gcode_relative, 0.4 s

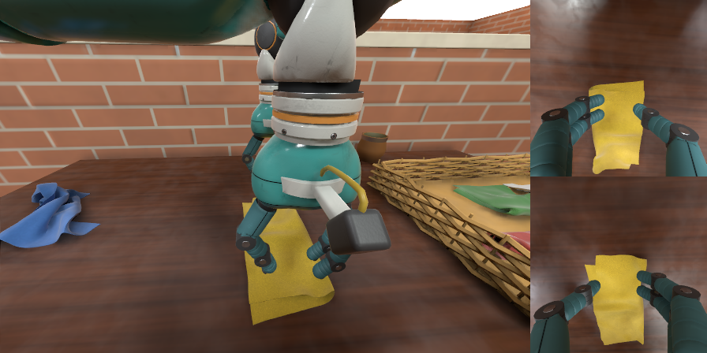R 535 -19 79, 0 0 -100, 9 -100 0, 50, tips 0 -34 146, 12 33 147, -12 33 147. L 332 -33 78, 0 1 -100, -9 100 1, 39, tips 0 29 145, 12 -27 147, -12 -27 147. Base. Head 0 29. Camera 199 0 260, 88 0 -48, 0 -100 0

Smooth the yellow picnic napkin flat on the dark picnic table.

T1 G91 G1 X20.9 Y4.5 Z-20.9 A-7.0 B-0.7 C0.0 S49.2
T1 M100 (thumb) 0.0 1.3 0.0
T2 G91 G1 X0.0 Y0.0 Z0.0 A0.0 B0.0 C0.0 S39.3
